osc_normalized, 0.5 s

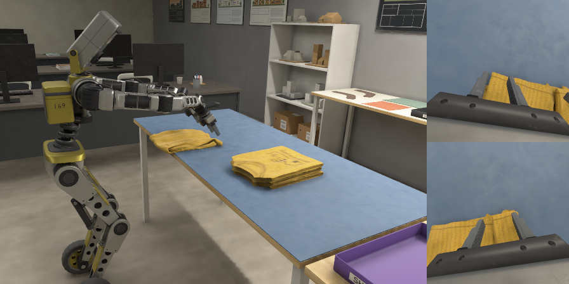R 696 -98 72, 53 0 -85, 1 -100 0, 59. L 704 107 75, 55 0 -84, 0 -100 0, 41. Base. Camera -194 -1729 646, 45 83 -32, 88 -47 3

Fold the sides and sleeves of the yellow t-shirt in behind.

[0.003, 0.001, -0.018, 0.000, -0.022, 0.000, -0.07, 0.071, 0.002, -0.104, 0.000, 0.000, 0.000, 0.25, 0.000, 0.000, 0.000]
